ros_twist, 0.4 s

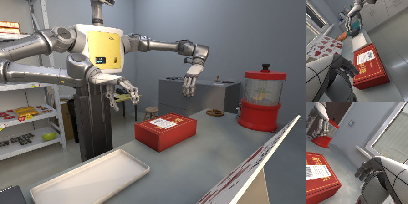R 579 -199 993, 35 20 -92, 80 44 40, 69, tips 12 9 134, 25 93 135, 7 94 135, -12 94 132. L 613 188 986, 0 -1 -100, -24 97 -1, 75, tips 11 -5 134, 24 -97 135, 7 -97 136, -12 -97 131. Base. Camera 1089 -572 1165, -68 69 -25, 71 70 0

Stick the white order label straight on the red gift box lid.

right_twist: {linear: {x: 0.001, y: 0.001, z: 0.000}, angular: {x: 0.00, y: 0.00, z: 0.00}}
right_gripper: {position: 0.069}
right_thumb: {thumb_x: 0.000, thumb_y: 0.000, thumb_z: 0.000}
right_index: {index_x: 0.000, index_y: 0.000, index_z: 0.000}
right_middle: {middle_x: 0.000, middle_y: 0.000, middle_z: 0.000}
right_ring: {ring_x: 0.000, ring_y: 0.000, ring_z: 0.000}
left_twist: {linear: {x: 0.006, y: 0.039, z: 0.011}, angular: {x: -0.04, y: -0.01, z: 0.06}}
left_gripper: {position: 0.075}
left_thumb: {thumb_x: 0.000, thumb_y: 0.000, thumb_z: 0.000}
left_index: {index_x: 0.000, index_y: 0.000, index_z: 0.000}
left_middle: {middle_x: 0.000, middle_y: 0.000, middle_z: 0.000}
left_ring: {ring_x: 0.000, ring_y: 0.000, ring_z: 0.000}
cmd_vel: {linear: {x: 0.000, y: 0.000}, angular: {z: 0.000}}
